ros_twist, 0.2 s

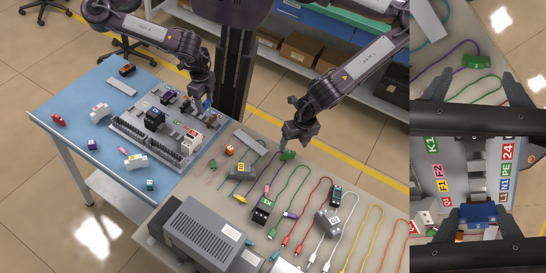R 259 9 905, 3 20 -98, -98 18 0, 53. L 288 357 887, 1 0 -100, -60 80 0, 74. Base. Camera 1043 303 1813, -57 -21 -80, -39 92 4

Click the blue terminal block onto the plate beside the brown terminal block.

right_twist: {linear: {x: -0.016, y: 0.015, z: -0.072}, angular: {x: 0.02, y: -0.03, z: -0.07}}
right_gripper: {position: 0.043}
left_twist: {linear: {x: 0.000, y: 0.000, z: 0.000}, angular: {x: 0.00, y: 0.00, z: 0.00}}
left_gripper: {position: 0.074}
cmd_vel: {linear: {x: 0.000, y: 0.000}, angular: {z: 0.00}}
